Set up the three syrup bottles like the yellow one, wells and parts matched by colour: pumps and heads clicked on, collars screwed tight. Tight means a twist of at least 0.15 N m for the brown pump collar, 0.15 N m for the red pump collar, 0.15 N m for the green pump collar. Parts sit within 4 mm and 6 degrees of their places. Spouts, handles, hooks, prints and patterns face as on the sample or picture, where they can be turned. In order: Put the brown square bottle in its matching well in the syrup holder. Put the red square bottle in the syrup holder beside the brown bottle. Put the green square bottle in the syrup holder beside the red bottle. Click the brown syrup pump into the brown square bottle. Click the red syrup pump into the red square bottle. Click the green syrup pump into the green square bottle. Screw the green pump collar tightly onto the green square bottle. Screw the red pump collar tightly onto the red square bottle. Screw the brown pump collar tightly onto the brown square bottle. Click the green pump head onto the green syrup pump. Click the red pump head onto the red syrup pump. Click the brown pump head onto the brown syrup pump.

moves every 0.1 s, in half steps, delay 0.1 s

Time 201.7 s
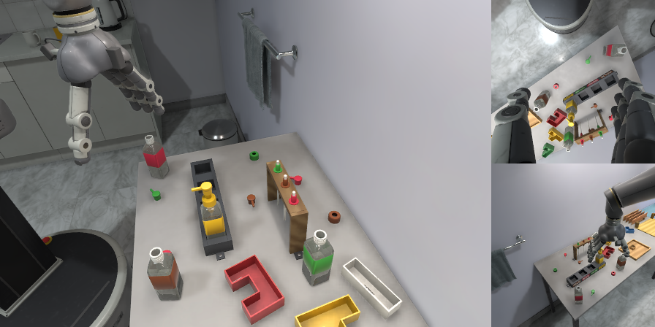C539 R432576378500600500540500592152t500408676i530590678m500590678r470590678e343466385

hold
Ri500503499r500503499
Ri500513494r500513494
Ri500520490r500520490
Ri500528483r500528483
Ri500522485r500522485
Ri500512491r500512491
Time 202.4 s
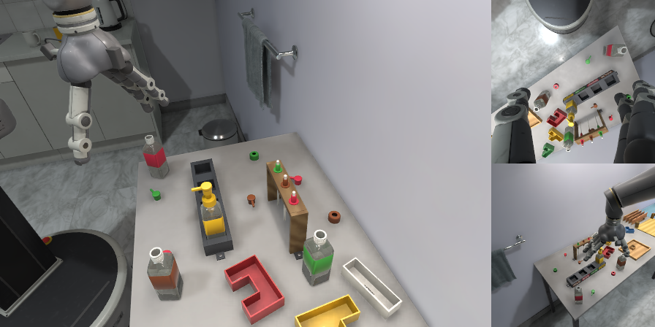C539 R432576378500600500540500592152t500407676i530619662m500590678r470619662e343466385

Ri500506495r500506495
Ri500503497r500503497
hold
Ri500502498r500502498 B502500495
Ri500504496r500504496 B508500484
B516500468
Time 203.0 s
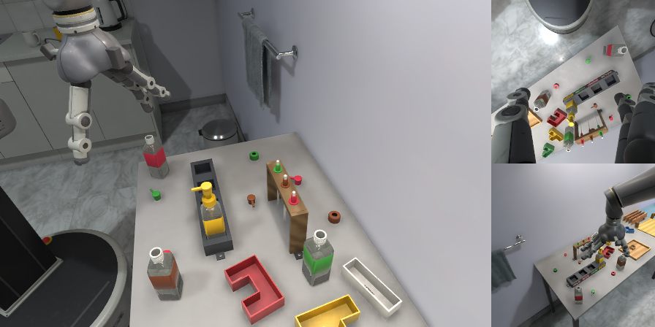C539 R432576377500600500541500591152t500407676i530622660m500590678r470622660e343466383

R503502494 B524499454
B529498442
B532498436
R498500498 B534498434
B534498434
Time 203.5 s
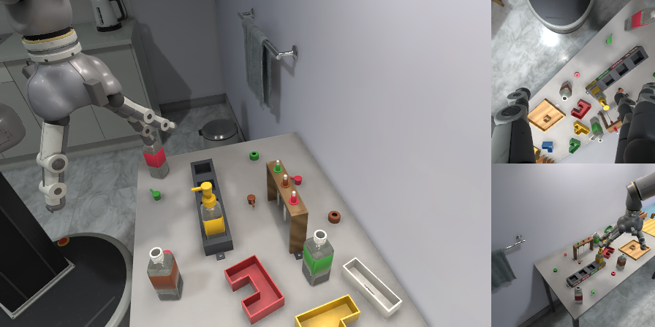C539 R437576345500600500557500582152t500407676i530622660m500590678r470622660e351466369

B532498438
B527498446
B521499458
R500498504 B514499472
B507500488
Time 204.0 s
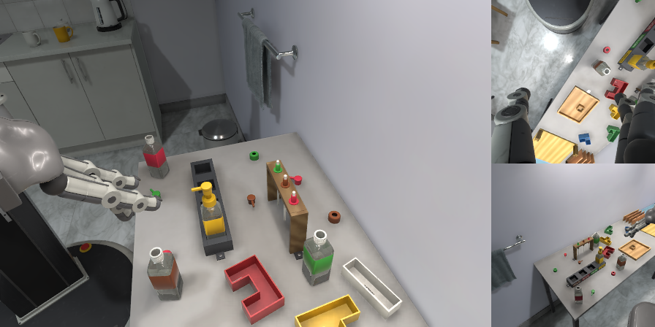C539 R435576304500600500574500567152t500407676i530622660m500590678r470622660e356466347

R501498504 B508500502
B520500516
R502502498 B536501527
R504504497 B547501536
R504502500 B551501538
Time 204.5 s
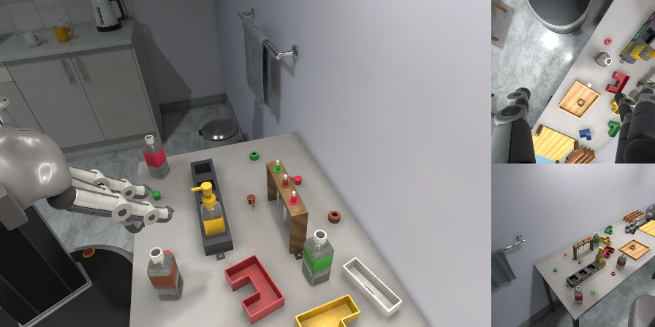C539 R447576301500600500571500570152t500407676i530622660m500590678r470622660e368466339

B548501536
B540501531
B526500520
hold
R494496499
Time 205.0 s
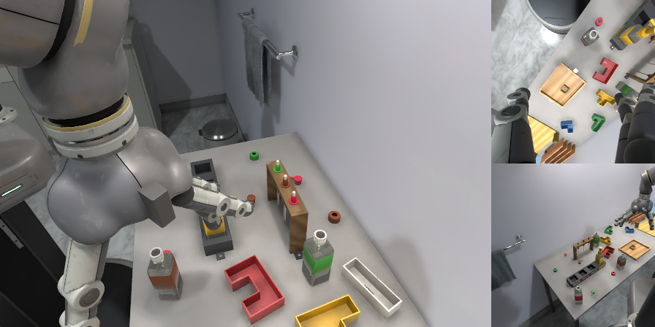C539 R470577301500600500563500577152t500407676i530622660m500590678r470622660e385466331

hold
hold
hold
hold
hold
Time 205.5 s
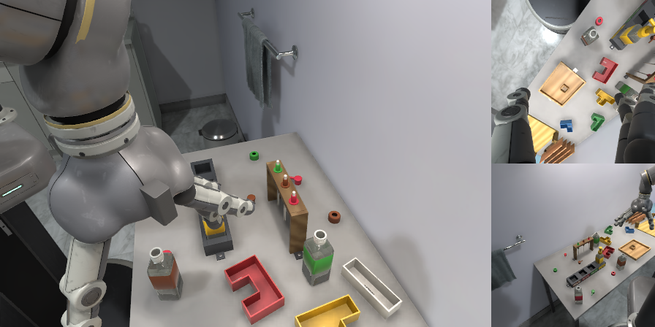C539 R469576301500600500563500577152t500407676i530622660m500590678r470622660e385466331

hold
R489514521500512500500t500505500i500503497m500495500r500503497
R476530543500528500500t500512500m500488500
R466544562500544500500m500489500
R461552572500558500500t500510499m500490499
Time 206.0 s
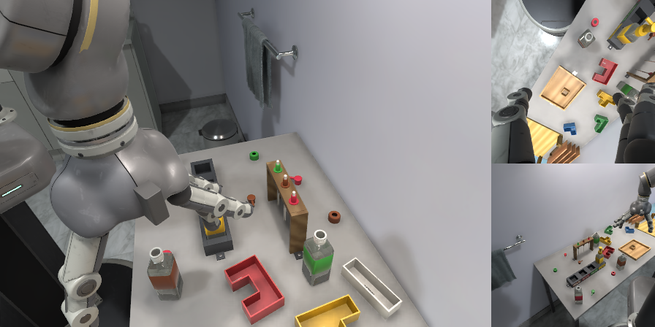C539 R465581307500600500574500567143t500415677i530621660m500581679r470621660e382464335

R458556575500566500500t500508499m500490499
R459556573500568500500t500507500m500489500
R464556566500560500500t500507500m500488500
R469554557500550500500t500507500m500488500
R479546540502536500500t500507500m500488500
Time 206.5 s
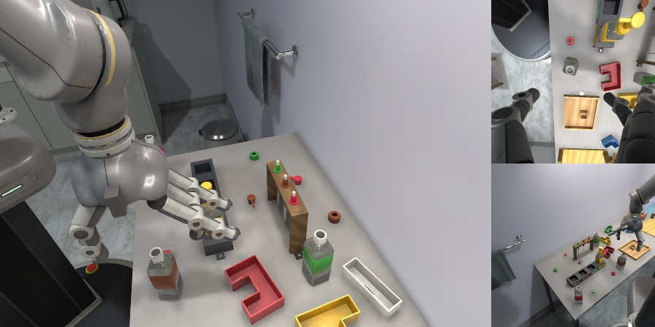C539 R455595325500600500598500518118t500426676i530621660m500567678r470621660e381463340

R487534523502522500500t500508500m500488500
R495520509t500508500m500488500
R498506502500502500500t500509500m500488500
Rt500509500m500495500
Rt500510499m500495500
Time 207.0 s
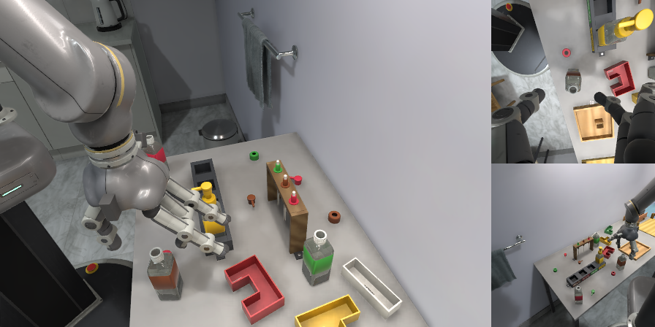C539 R452603331499600500600500498086t500438676i530621660m500547678r470621660e384464341

Rt500510500
R500506500t500503500m500495500
R500524500500498498500t500504500m500495500
R500542502t500505500m500495500
R498556500500498500500m500495500
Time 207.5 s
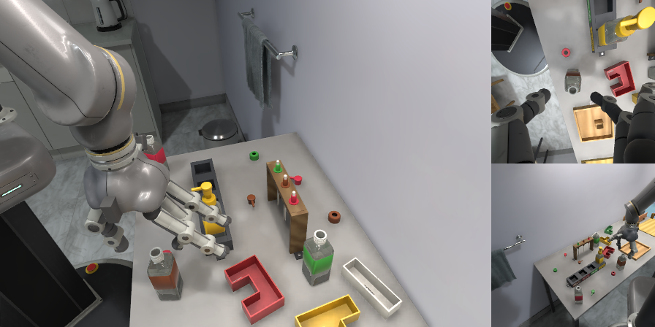C539 R452607331500600500600500499072t500446676i530621660m500541678r470621660e387465340

R498562500t500505500m500495500
R500558502t500505500m500495500
R500548502t500505500m500495500
R498534500t500505500m500495500
R498520498t500505500m500495500
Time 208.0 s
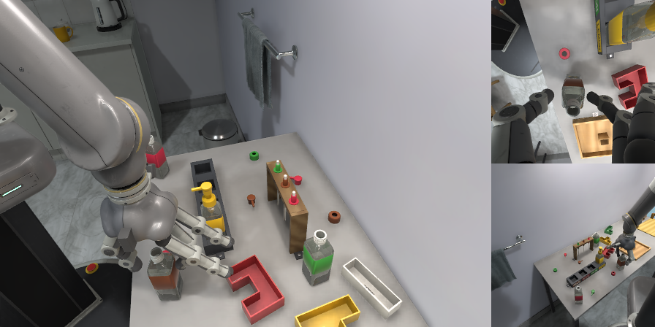C539 R452622331500600500600500500057t500454676i530621660m500534678r470621660e398471337

R500508500t500505500m500495500
Rt500505500m500495500
Rt500505500m500495500
Rt500505500m500495500
Rt500506500m500495500
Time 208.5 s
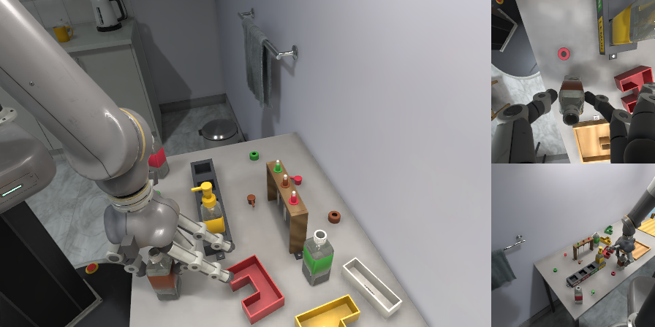C539 R452624331500600500600500500044t500460676i530621660m500527678r470621660e399471337

Rt500506500m500495500
Rt500502499m500497499
Rt500510497i500501499m500483494r500501499
Rt500519494i500497502m500471487r500497502
Rt500524492i500494505m500466484r500494505
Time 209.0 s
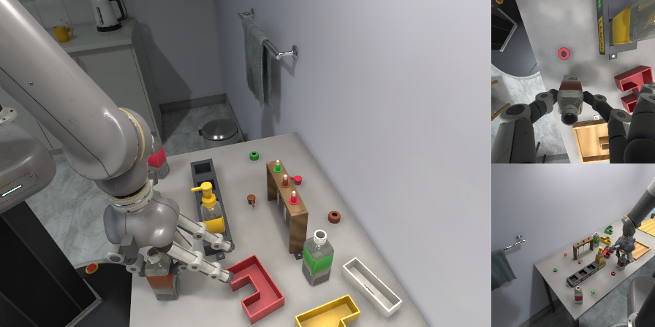C539 R452624331500600500600500500037t500464676i530620661m500524678r470620661e399471337

Rt500523493i500493505r500493505
Rt500523493i500495504m500466485r500495504
Ri500496503r500496503
Ri500494504r500494504
Ri500497502r500497502
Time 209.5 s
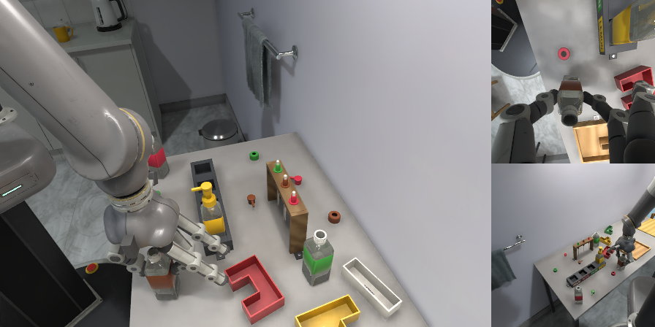C539 R452624331500600500600500500035t500465675i530610669m500523677r470610669e399471337

hold
R500490500i500499501r500499501
R500466500500498500500
R500440504
R501418512500498500500i500501499r500501499
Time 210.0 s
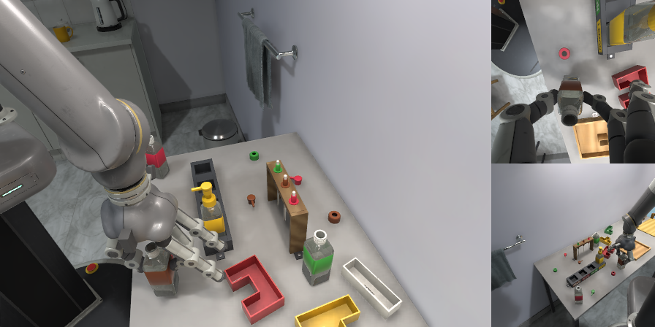C539 R452617332500600500600500501035t500465675i530607671m500523677r470607671e393468338

R503410529500496500500
R504416551500494500500i500501499r500501499
R508428569500494502500i500497502r500497502
R510446584500494502500
R511462594502494500500
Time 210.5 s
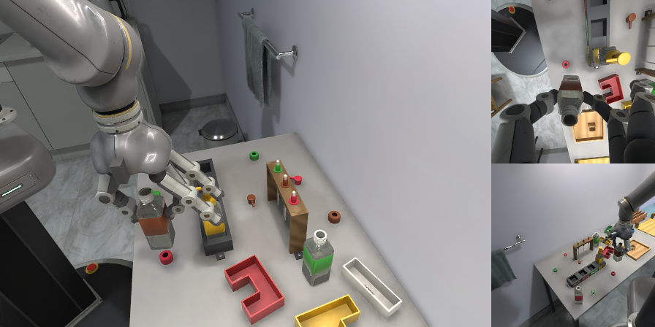C539 R454595347501600499600499506035t500465675i530606672m500523677r470606672e379462346

R510474598502494500500
R510484600500492500500i500500499r500500499
R510494602500492500500
R510502602502492500500i500499500r500499500
R510506602502494500500i500495503r500495503
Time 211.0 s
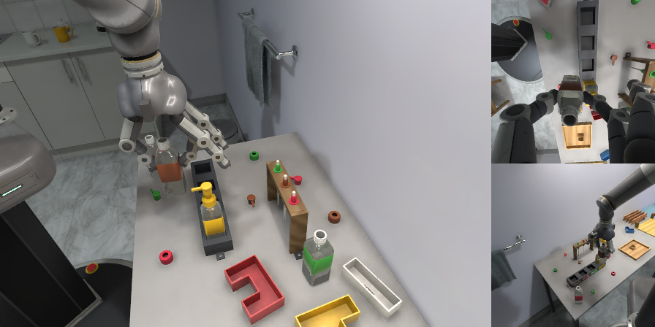C539 R457592375501600500599499513035t500465675i530604672m500523677r470604672e381462352

R510512600500494500500i500493503r500493503
R510516602500492500500
R510522600502492500500
R508532596502494498500i500497501r500497501
R509540588502494498500
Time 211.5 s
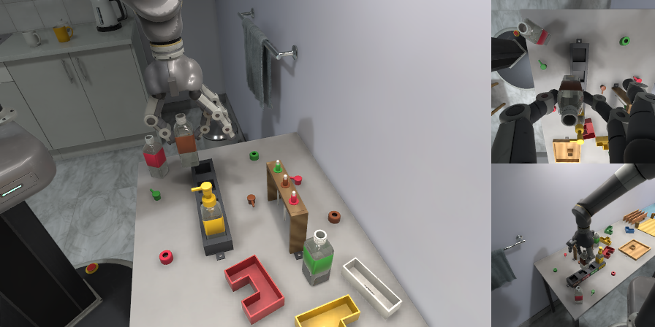C539 R459598403500600499598500519035t500465675i530596675m500523677r470596675e394468360

R507548571
R506550549500498500500
R503544527500496498500
R501530510502498498500
R498514500
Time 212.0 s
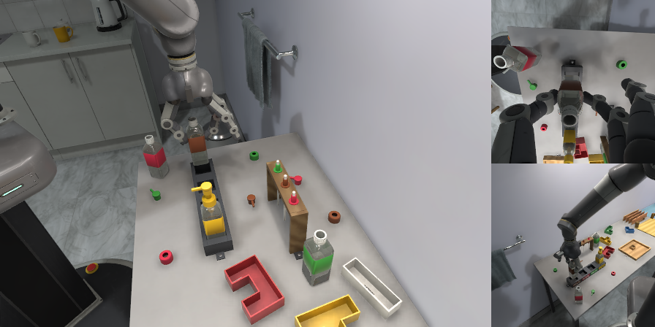C539 R461610416500600499598500522035t500465675i530595676m500523677r470595676e405475367

hold
hold
hold
R500516500
R502536500
R502548498502500500500
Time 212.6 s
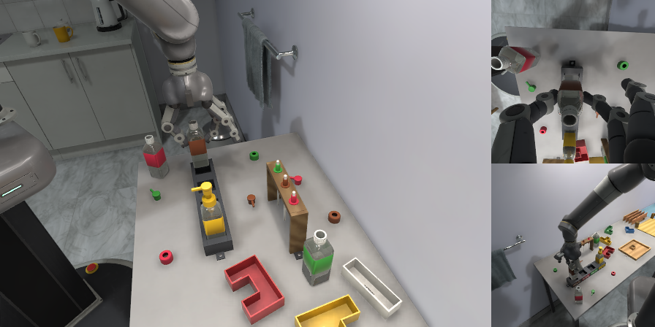C539 R461613416500600500598500522035t500465675i530595676m500523677r470595676e407477368

R502546498
R500536498
R500524500
R500512500500500498500
hold
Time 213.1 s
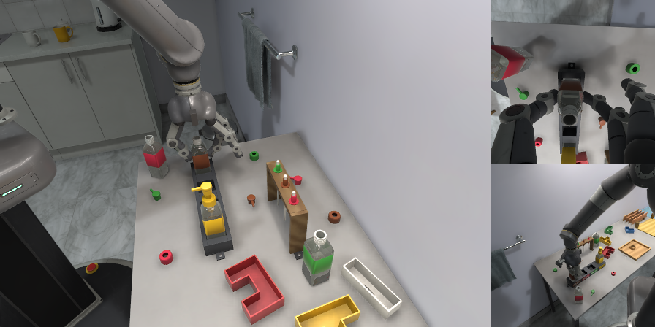C539 R461623415500600501598500522035t500465675i530595676m500523677r470595676e412481370

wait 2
Rt500512497m500482494
Rt500499500m500499500
R500498500t500498500m500501500
Rt500497500m500502500
Rt500497500m500503500
Rt500492500i500509496m500512500r500509496
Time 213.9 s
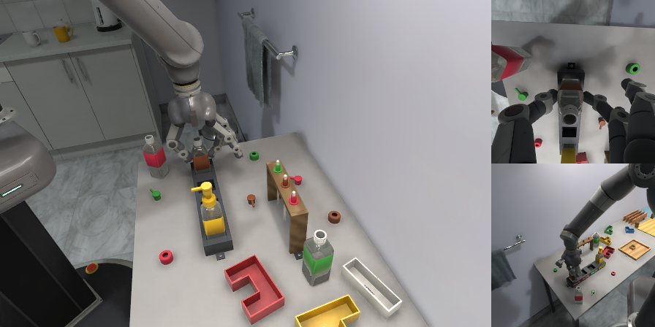C539 R461623415501600501598499522041t500462675i530595676m500526678r470595676e412481370

Rt500488500i500519490m500517500r500519490
R500494500t500492500i500520489r500520489
R500472500t500497500i500517488r500517488
R498446500t500501500i500512491r500512491
R498428500i500509493r500509493
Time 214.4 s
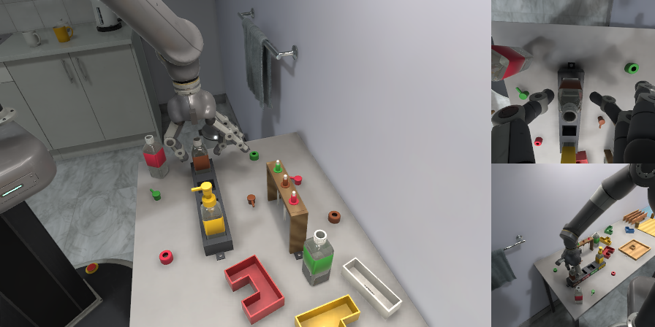C539 R461618416501600501598499522067t500453675i530617664m500543678r470617664e408478368

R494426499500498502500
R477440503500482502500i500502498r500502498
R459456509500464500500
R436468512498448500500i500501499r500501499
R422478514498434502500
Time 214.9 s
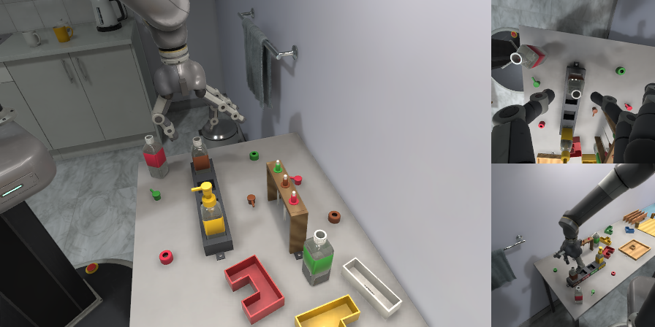C539 R454602417501600501591498540066t500454676i530624658m500543678r470624658e396469364

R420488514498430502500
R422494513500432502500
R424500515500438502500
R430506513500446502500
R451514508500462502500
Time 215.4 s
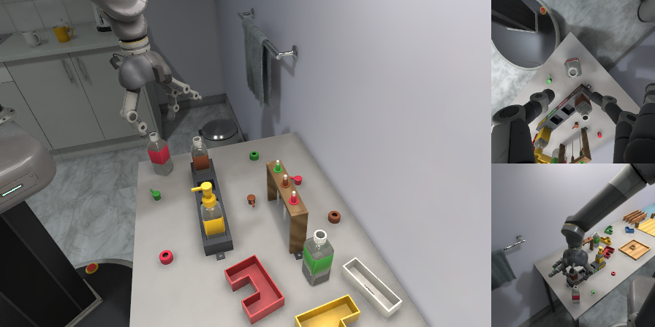C539 R432600421500600500549499587066t500454676i530624657m500543678r470624657e387465362

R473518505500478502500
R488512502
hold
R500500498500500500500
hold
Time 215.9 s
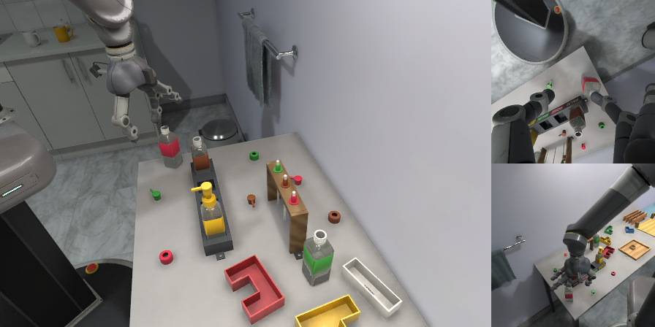C539 R427603422500600500535500593066t500454676i530624657m500543678r470624657e387465362

R500496500
R500476500
R503462504
R512474516
R523496529500502500500
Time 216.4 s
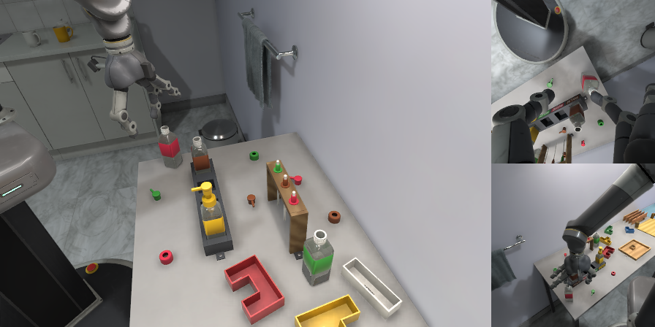C539 R427598422500600500535500594066t500454676i530624657m500543678r470624657e384464361

R531516540
R531524542
R524524531500502500500
R514520520
R507510507500500498500
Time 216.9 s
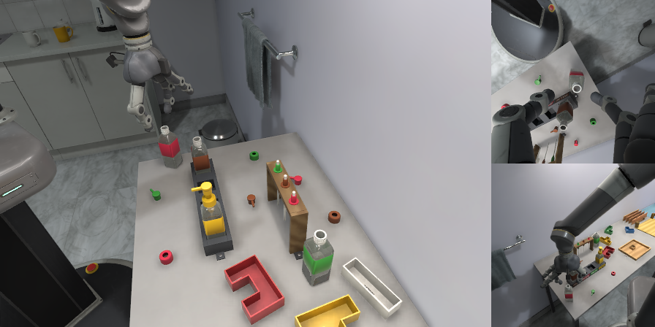C539 R435602432499600500537501593066t500454676i530624657m500543678r470624657e397470367

hold
hold
hold
R498518502t500505500m500495500
R496538501500502500500
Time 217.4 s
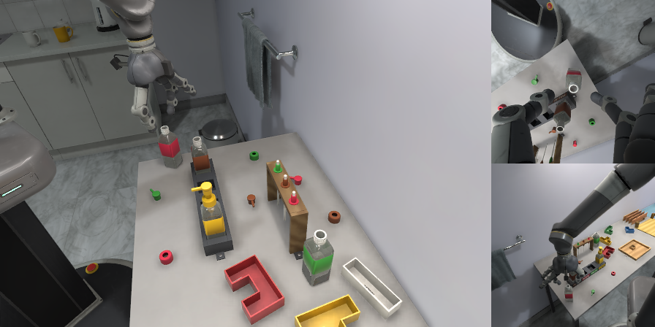C539 R435603433500600500537500593066t500454676i530624657m500543678r470624657e398471368

R498554502t500505500m500495500
R498562500t500505500m500495500
R498560500t500505500m500495500
R500552500t500505500m500495500
R500538500502502498500t500505500m500495500
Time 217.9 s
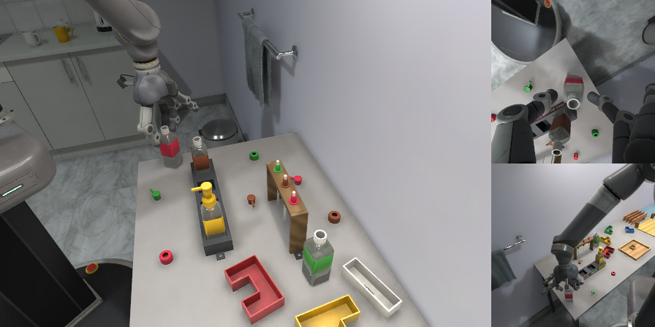C539 R435619433500600499538501593051t500461676i530624657m500535678r470624657e406478374

R500526500t500505500m500495500
Rt500505500m500495500
R498502500t500505500m500495500
R500500498t500505500m500495500
Rt500503499m500494498
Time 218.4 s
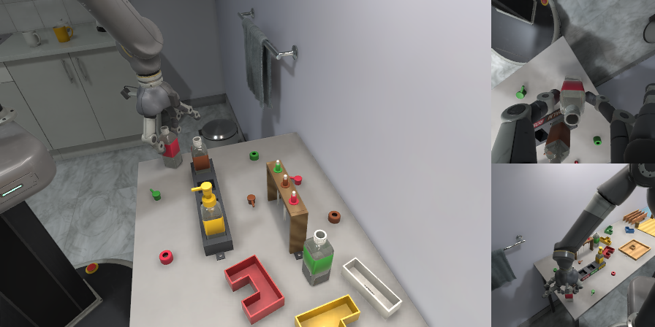C539 R435624433500600500538500592039t500467676i530624657m500529678r470624657e407479375

Rt500511497i500495504m500481494r500495504
Rt500520493i500493506m500469487r500493506
Rt500523492i500493506m500466486r500493506
Rt500524492i500492506m500466486r500492506
R500494500i500492506r500492506
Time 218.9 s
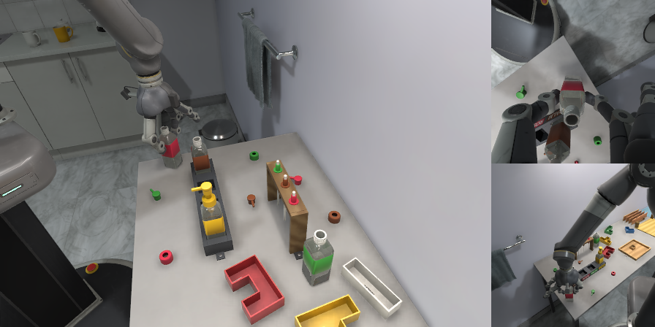C539 R435624433500600500538500592035t500468675i530618663m500527677r470618663e407479375

R500474500i500492506r500492506
R499452496500504500500i500492505r500492505
R491438477500514500500i500492505r500492505
R486438454500524500500
R484446432500532502500i500493504r500493504
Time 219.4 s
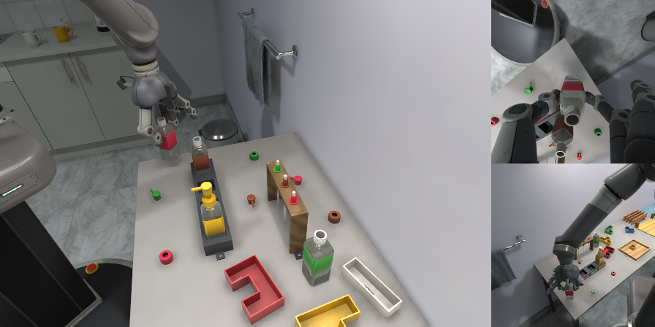C539 R434613429501600500545499589035t500469675i530605671m500527678r470605671e398471368

R487458412500538502500
R502472403500544502500
R520480406500546502500i500497501r500497501
R547490417500546502500
R569498432498548502500i500497501r500497501
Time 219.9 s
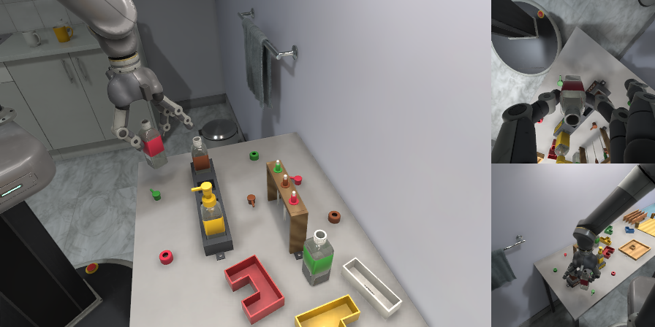C539 R433604407500600501573499568035t500469675i530599675m500527678r470599675e384464359

R586506454498546502500i500496501r500496501
R594512473500542500500
R590518491500536500500
R578520502498528500500
R556522507498518498500
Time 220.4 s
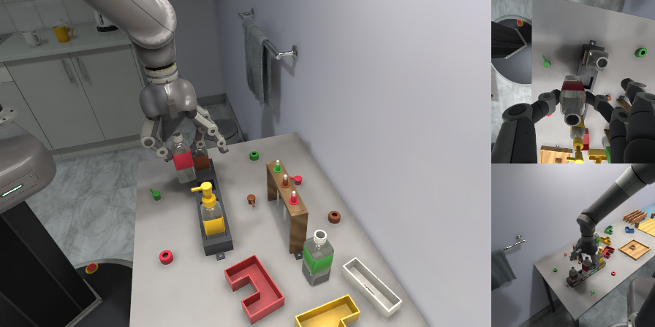C539 R458607396499600501596501529035t500469675i530594676m500527678r470594676e400471357

R531520508500510498500
R514512504
R504502502500500498500
R498500502500500498500
hold
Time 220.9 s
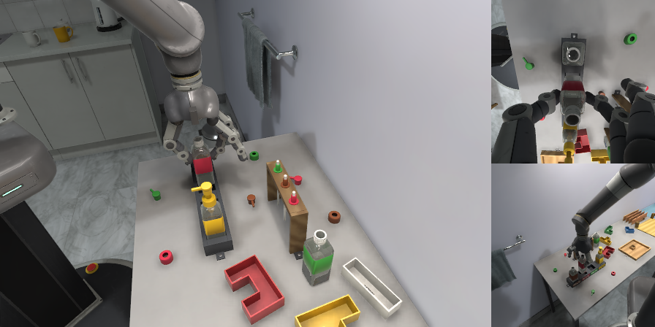C539 R465610397499600501597500522035t500469675i530594676m500527678r470594676e404473358

hold
R500516500500500498500
R498534500
R498546498500500498500
R500546498
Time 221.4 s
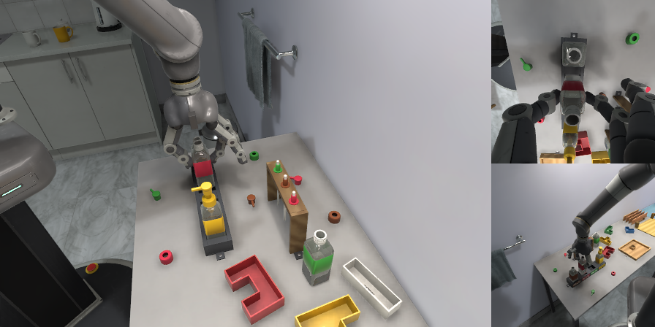C539 R464614397500600501597499522035t500469675i530594676m500527678r470594676e406475359

R500536500
R500524500
R500512500
hold
hold
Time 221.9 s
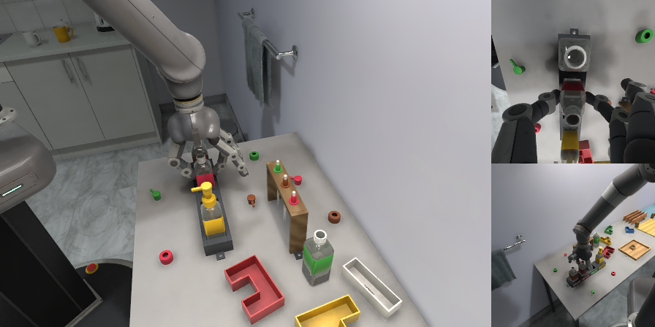C539 R465623397501600501598499522035t500469675i530594676m500527678r470594676e411478360

Rt500517495m500474491
Rt500506499m500491498
R500500500t500499500m500501500
Rt500498500m500502500
Rt500497500m500503500
Rt500496500m500503500
Rt500487500i500514493m500513500r500514493
R500494498i500517491r500517491
R500470498t500492500i500521488r500521488
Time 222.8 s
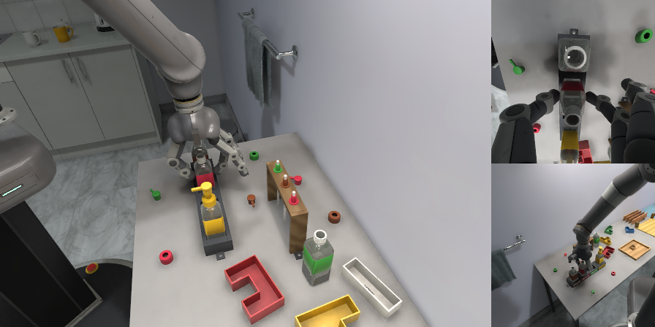C539 R465623397501600501597499522054t500460676i530601673m500537678r470601673e411478360

R500444500i500515490m500504500r500515490
R498424500i500512491r500512491
R502416496i500508493r500508493
R516422484500498502500i500506495r500506495
R532436468
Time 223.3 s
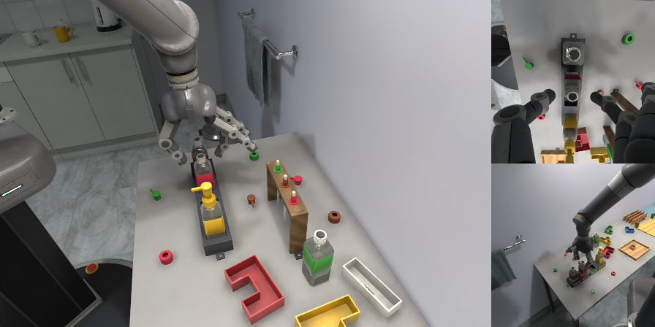C539 R465605396502600501597498523065t500455676i530622659m500543678r470622659e399470356

R553452448500498502500
R567464434500496500500
R569476428500494500500
R569486428498494502500
R571492428498496502500
